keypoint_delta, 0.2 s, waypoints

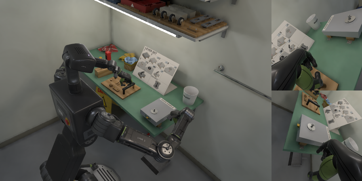R 292 1026 930, 1 100 1, -25 -1 97, 40, tips 15 9 125, 15 85 125, 6 44 74, -10 40 66, -21 39 59. L -34 1007 1301, 3 100 0, -99 3 -15, 6, tips 17 -31 105, 19 -59 106, 6 -44 73, -10 -40 65, -22 -39 59. Base. Camera 1147, 2 63 78, 100 -4 0

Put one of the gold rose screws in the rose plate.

R500500500501500496498500505t500500500i500500500m500500500r500501499l500500500 L435533569496499495501499510t500499501i499496502m500500500r500500501l500500501 B500499500
